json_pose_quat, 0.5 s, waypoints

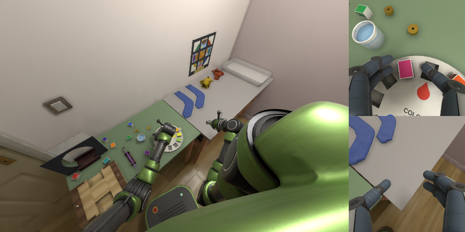R 401 -500 942, 52 -48 -71, -51 -84 19, 60, tips 0 -39 145, 12 38 147, -12 38 147. L 568 -113 817, 41 46 -79, 51 -83 -22, 52, tips 0 36 146, 12 -34 146, -12 -34 147. Base. Camera 100 -35 1610, 55 -26 -79, -43 -90 0
{"right": {"position": [0.401, -0.500, 0.942], "rotation": [0.188, 0.898, -0.216, 0.334], "gripper": 0.060, "thumb": [0.000, -0.039, 0.145], "index": [0.012, 0.038, 0.147], "middle": [-0.012, 0.038, 0.147]}, "left": {"position": [0.568, -0.113, 0.817], "rotation": [0.186, -0.918, -0.225, -0.268], "gripper": 0.052, "thumb": [0.000, 0.036, 0.146], "index": [0.012, -0.034, 0.146], "middle": [-0.012, -0.034, 0.147]}, "base": [0.000, 0.000, 0.000]}

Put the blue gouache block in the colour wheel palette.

{"right": {"position": [0.401, -0.500, 0.941], "gripper": 0.059, "thumb": [0.000, -0.039, 0.146]}, "left": {"position": [0.700, 0.012, 0.836], "rotation": [0.220, -0.889, -0.214, -0.338], "index": [0.012, -0.033, 0.147]}}
